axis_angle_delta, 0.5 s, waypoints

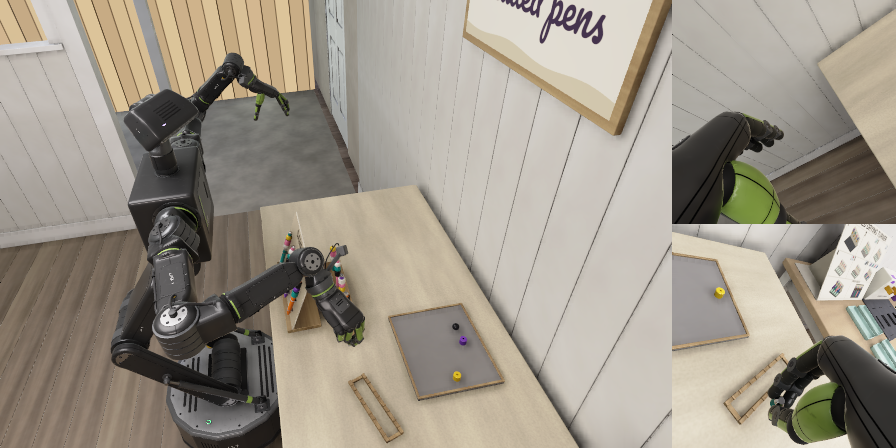R 432 -487 167, 1 0 -100, 62 -78 1, 3, tips 14 37 124, 24 56 126, 6 55 125, -10 42 56, -22 42 51. L 338 431 348, 0 0 -100, -99 -10 0, 96, tips 15 12 123, 21 -106 124, 4 -106 125, -13 -107 122, -28 -104 102. Base. Camera 311 -1145 1035, 12 78 -62, 98 -19 -5

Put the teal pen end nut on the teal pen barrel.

right position: 1.0 13.4 2.2; rotation: 0.00 0.01 1.00 33.3; gripper: 0.0; thumb: 0.2 0.8 -0.2; index: -0.1 -0.6 -0.2; middle: 0.0 -0.3 -0.1; ring: 0.0 0.0 0.0; little: 0.1 0.0 0.0
left position: 0.0 0.0 0.0; thumb: 0.0 0.0 0.0
base: 0.0 0.0 0.0
